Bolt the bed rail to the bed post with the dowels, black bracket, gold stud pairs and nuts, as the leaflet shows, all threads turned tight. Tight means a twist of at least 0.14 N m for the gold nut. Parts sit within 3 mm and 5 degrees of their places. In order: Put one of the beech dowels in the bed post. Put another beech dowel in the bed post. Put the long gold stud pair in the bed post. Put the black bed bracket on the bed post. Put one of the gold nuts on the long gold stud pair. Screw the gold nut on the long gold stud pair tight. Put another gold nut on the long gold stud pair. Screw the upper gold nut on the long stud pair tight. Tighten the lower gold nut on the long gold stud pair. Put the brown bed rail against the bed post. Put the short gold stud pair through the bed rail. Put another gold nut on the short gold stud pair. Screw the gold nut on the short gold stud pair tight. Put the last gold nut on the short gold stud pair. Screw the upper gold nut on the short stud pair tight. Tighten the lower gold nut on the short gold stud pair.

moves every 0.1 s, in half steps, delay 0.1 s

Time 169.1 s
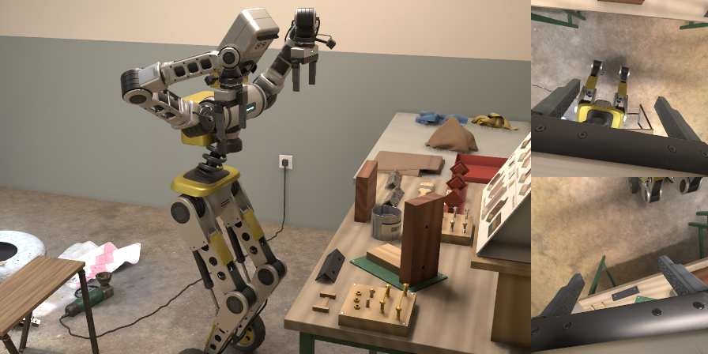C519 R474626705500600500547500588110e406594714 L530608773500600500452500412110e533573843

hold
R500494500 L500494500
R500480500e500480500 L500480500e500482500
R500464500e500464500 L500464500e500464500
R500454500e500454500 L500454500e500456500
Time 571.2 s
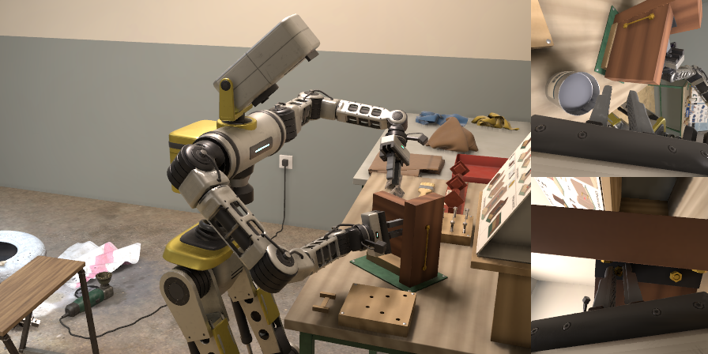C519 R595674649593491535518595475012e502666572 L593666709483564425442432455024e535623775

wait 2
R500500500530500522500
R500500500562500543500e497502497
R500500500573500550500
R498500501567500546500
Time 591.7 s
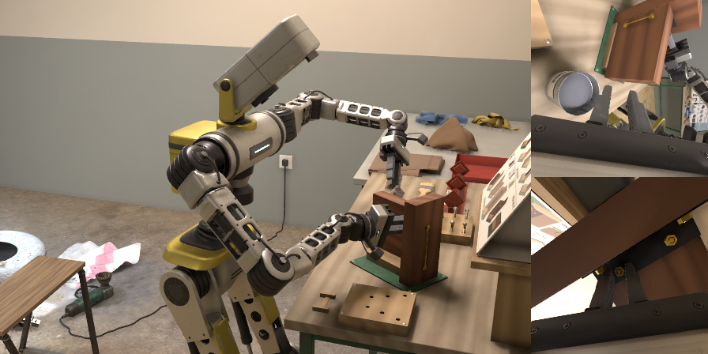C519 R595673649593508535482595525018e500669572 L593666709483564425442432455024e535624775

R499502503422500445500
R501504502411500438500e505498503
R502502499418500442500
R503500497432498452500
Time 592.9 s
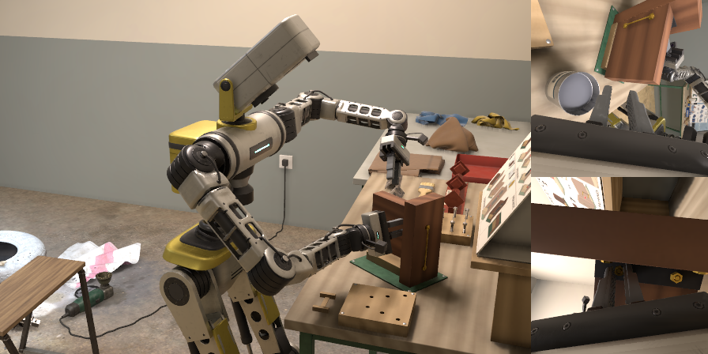C519 R595674649593491535519595474013e501668573 L593666709483564425442432455024e535624775

hold
hold
R501500502521500514510
R499500504541500529504
R501500504549500535500
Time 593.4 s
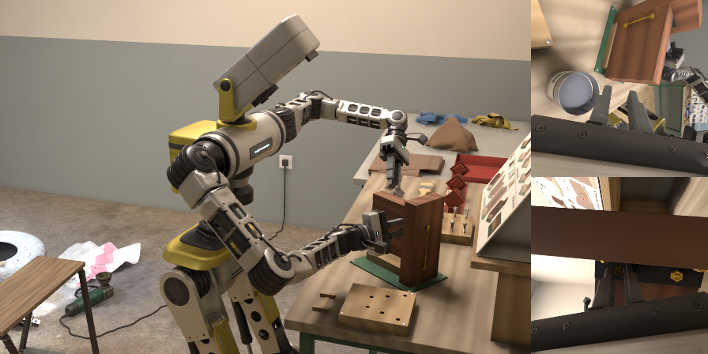C519 R595674649594493534514597480016e501669573 L593666709483564425442432455024e535624775

R502498499546500532500e501496497
R504498499530500520500
R504500499511500507489
hold
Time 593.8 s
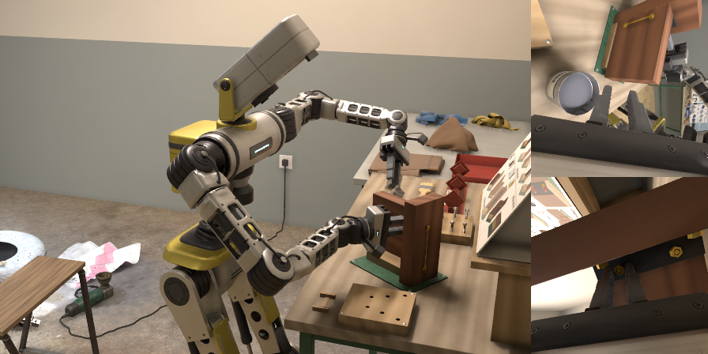C519 R595674650594503534493599510017e500669573 L593666709483564425442432455024e535624775

hold
hold
R503500501524500517500
R504500501546500533500
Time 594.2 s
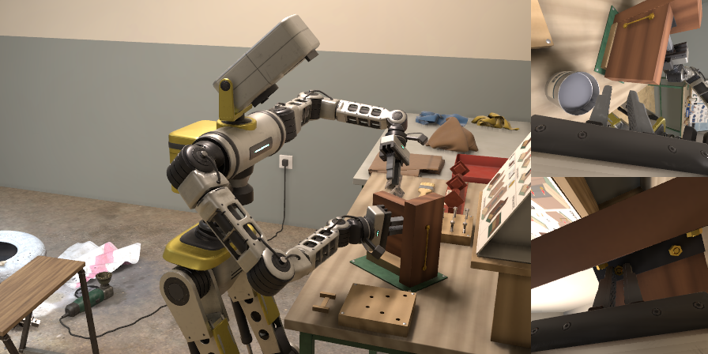C519 R595674649594504534492599511012e500669573 L593666709483564425442432455024e535624775

R503500501536500526500
R503500501513500508500
hold
hold
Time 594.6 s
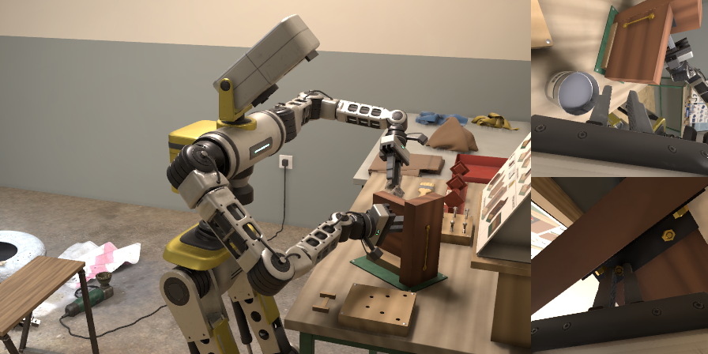C519 R595673649593511536476591533012e500668572 L593666709483564425442432455024e535624775

R503500501492500496500
R503500501484500488510
R503500503459500471506e503500503
R501500504435500454500
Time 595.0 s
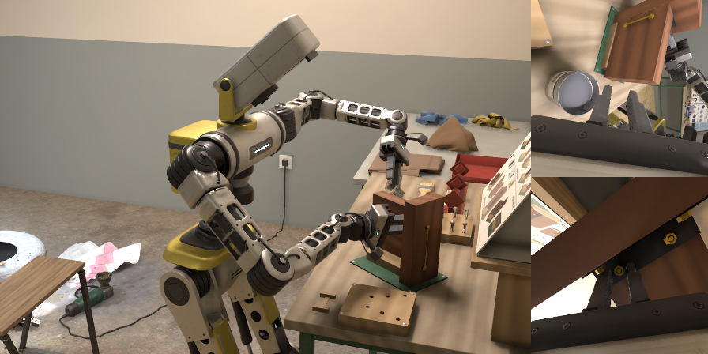C519 R595673649593508535482595525022e500669573 L593666709483564425442432455024e535624775

R501502504422500447500
R501506504422500447500e506496504
R504502501423500445500
R504502501429500449500
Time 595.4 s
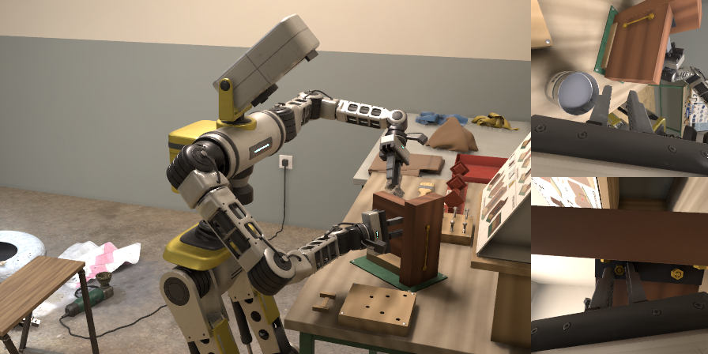C519 R595674650593490535521593471018e501668573 L593666709483564425442432455024e535624775

R506500498454500468500
R505500496484500488489
hold
hold
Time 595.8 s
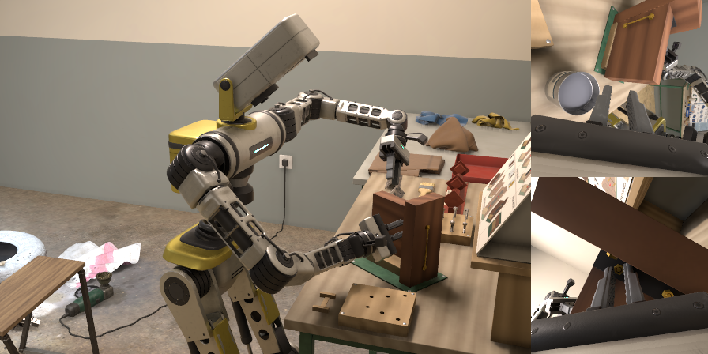C519 R595674650590482539538576448012e502667573 L593666709483564425442432455024e535623775

R504498501
R504498501506500504500
R504498501533500523500e500502500
R504498501557500540500
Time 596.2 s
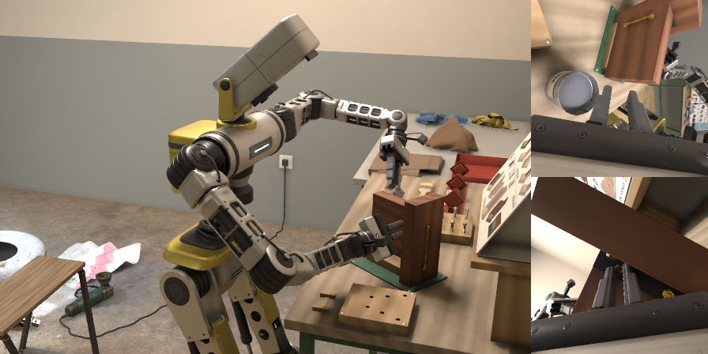C519 R595674650591483539536579451012e502667573 L593666709483564425442432455024e535623775

R504498501544500532500
R504498501519500513500
hold
hold
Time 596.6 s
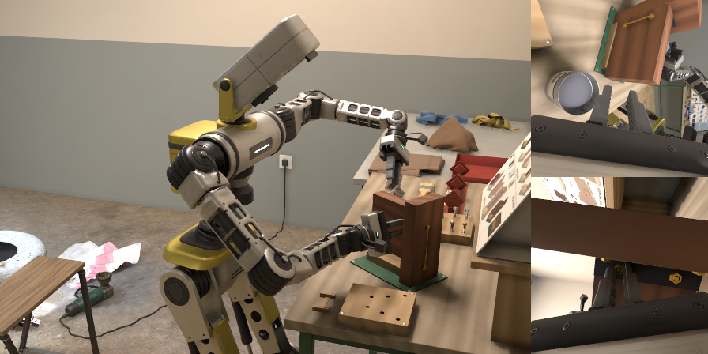C519 R595674650593490535520594472012e501669573 L593666709483564425442432455024e535624775

R506498500533500523500
R506498500565500546500e501500502
R506498498578502555500
R506498498573502550500
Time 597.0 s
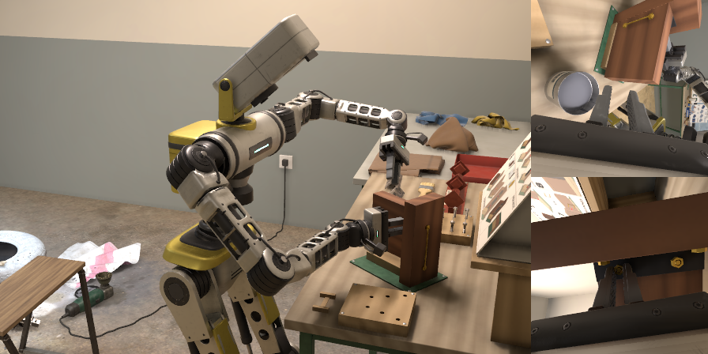C519 R595674650594501534499600500012e501669573 L592666709483564425442432455024e535624775

R506500500548500531500
R504500501513500508510
R504500501473502481506
R503500503442500458500e504500505
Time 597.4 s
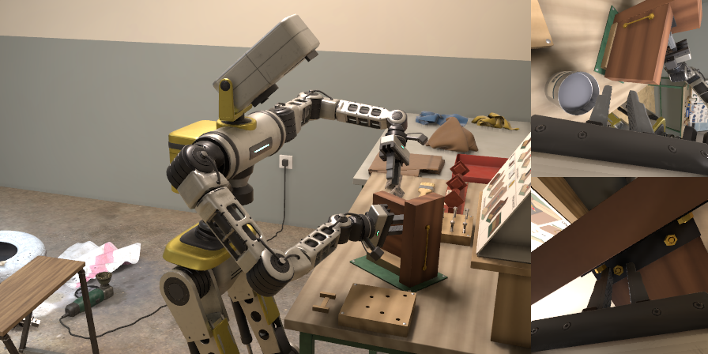C519 R595673649593508535483596523022e500669573 L593666709483564425442432455024e535624775

R500504506427500450500
R501506504424500447500
R504504501424500447500e508492499
R507502496427500450500
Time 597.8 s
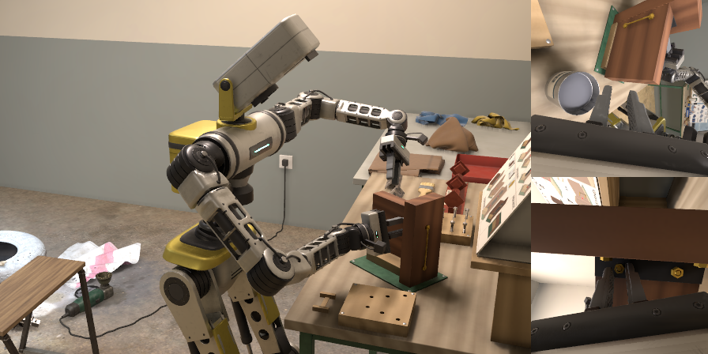C519 R595674650593490535521593471018e500669574 L593666709483564425442432455024e535624775

R507498496454500468500
R506498498484500488489
hold
hold
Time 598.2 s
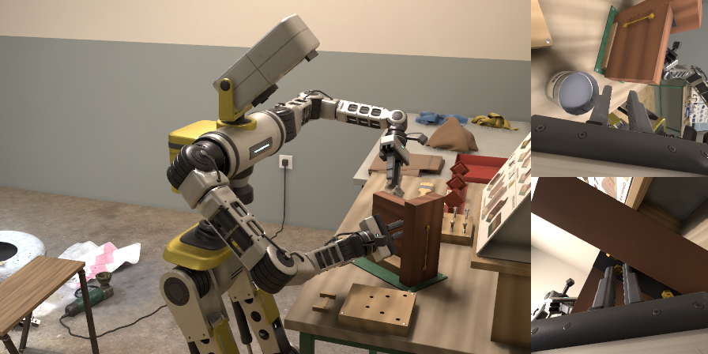C519 R595674650590482540538576447012e502667573 L593666709483564425442432455024e535624775

hold
R504498501508502504500
R504498501533502523500
R504498501560500542500e493510504
R504498501573500550500
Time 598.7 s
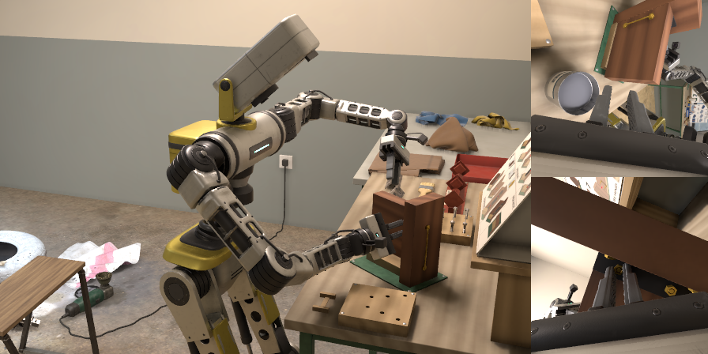C519 R595674650592487537529587459012e501668573 L593666709483564425442432455024e535624775

R504498501570500549500
R504498501546500532500
hold
R504500499505502503500
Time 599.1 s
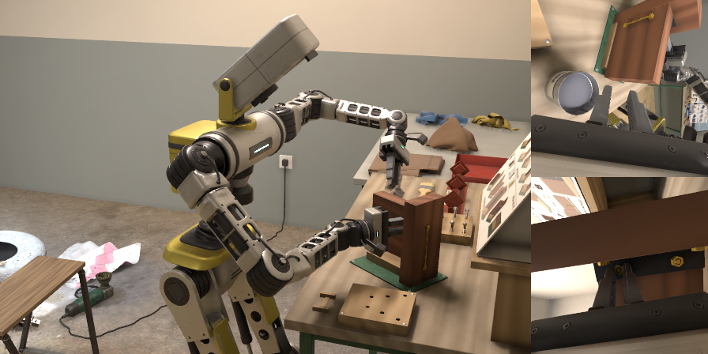C519 R595674650594499534503600496012e500669573 L593666709483564425442432455024e535624775

hold
hold
R506500498536500526500e506494498
R506500500565500546500
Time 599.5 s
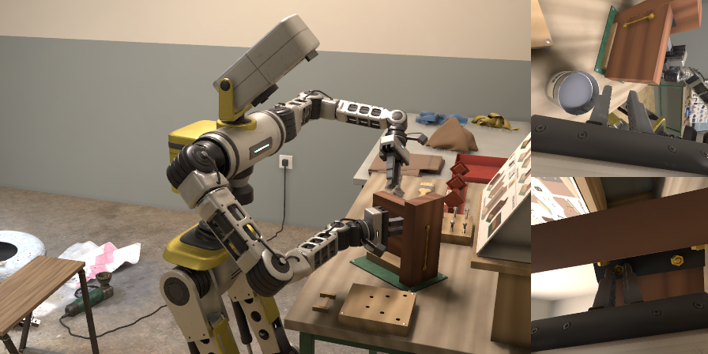C519 R595674650594500534501600499012e500670573 L593666709483564425442432455024e535624775

R506500500551502536500
R506500500516502512510
R504502501473502481506
R501500504440502458500e504500507
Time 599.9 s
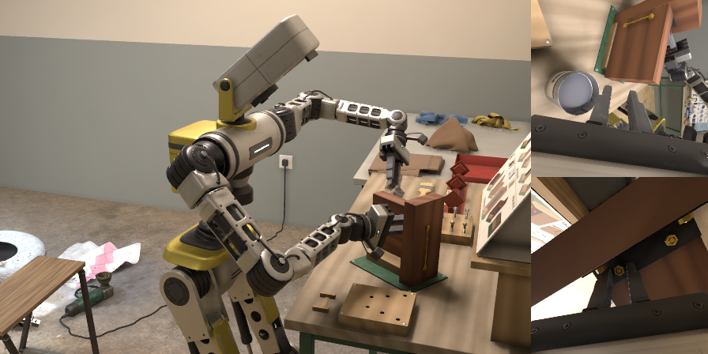C519 R595673649593508535483596524022e500669573 L593666709483564425442432455024e535624775

R501504508427500450500
R502502506424500447500
R506504500422500447500
R508502498428500452500e515482493
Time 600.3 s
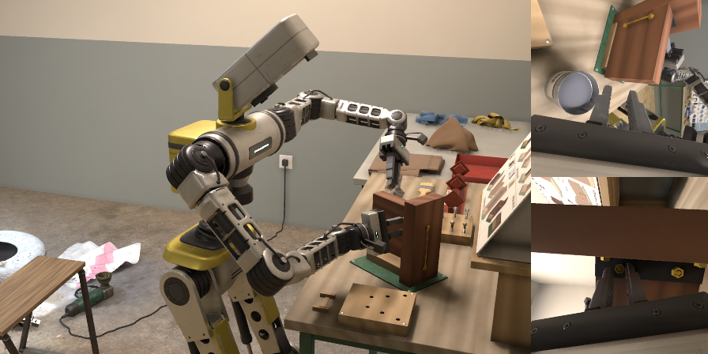C519 R595674650593490535521593471018e500669574 L592666709483564425442432455024e535624775

R509500495454500468500
R508498498484500488489
R506498498
hold
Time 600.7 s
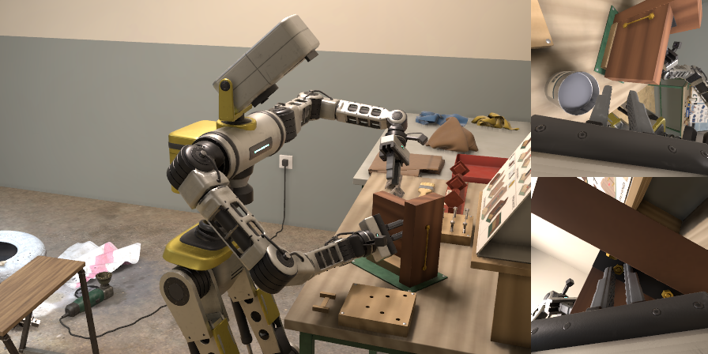C519 R595674650590483539537576447012e502667573 L592666709483564425442432455024e535624775

hold
R506498500508500504500
R506498500535502523500
R506498500557502541500
R504498501545500530500
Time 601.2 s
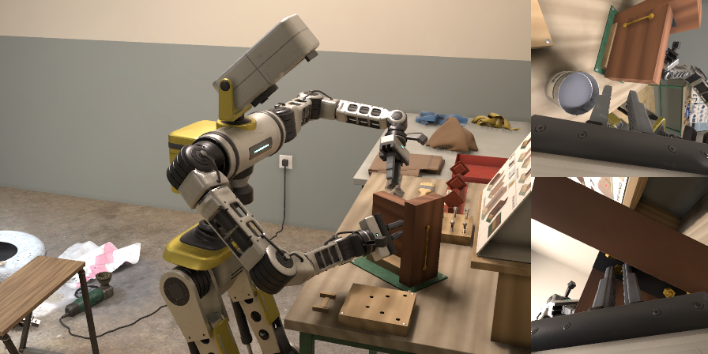C519 R595674650591485538532583455012e501668573 L592666709483564425442432455024e535624775

R506498500518500511500
hold
hold
R506498500535502524500e503498501
